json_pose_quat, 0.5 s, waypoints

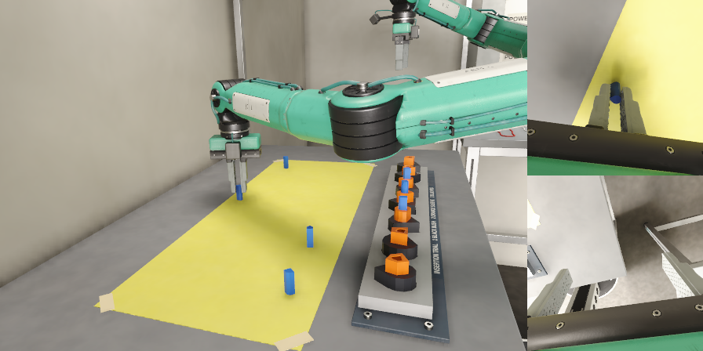R 480 -345 267, 0 0 -100, 0 -100 0, 110. L 754 249 33, 0 0 -100, -94 -34 0, 13. Base. Camera 309 1012 326, 43 -86 -29, -90 -43 -5
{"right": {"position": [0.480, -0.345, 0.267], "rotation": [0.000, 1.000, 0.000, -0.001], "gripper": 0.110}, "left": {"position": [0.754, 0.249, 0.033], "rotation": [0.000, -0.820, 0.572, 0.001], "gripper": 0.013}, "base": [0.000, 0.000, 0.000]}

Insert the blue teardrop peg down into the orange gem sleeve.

{"right": {"rotation": [0.001, 1.000, 0.000, -0.001]}, "left": {"position": [0.617, 0.182, 0.078], "rotation": [0.002, -0.684, 0.730, 0.000], "gripper": 0.001}}
